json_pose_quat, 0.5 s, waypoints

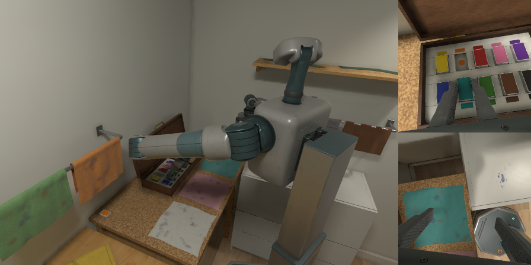R 484 -359 215, 0 0 -100, -99 -14 0, 128. L 612 155 79, 47 23 -85, 43 -90 0, 29. Base. Camera -319 782 910, 66 -60 -44, -65 -75 4
{"right": {"position": [0.484, -0.359, 0.215], "rotation": [0.002, -0.754, 0.657, -0.001], "gripper": 0.128}, "left": {"position": [0.612, 0.155, 0.079], "rotation": [0.062, -0.938, -0.211, -0.267], "gripper": 0.029}, "base": [0.000, 0.000, 0.000]}

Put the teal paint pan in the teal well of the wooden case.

{"left": {"position": [0.612, 0.157, 0.069], "rotation": [0.060, -0.937, -0.215, -0.268], "gripper": 0.027}}
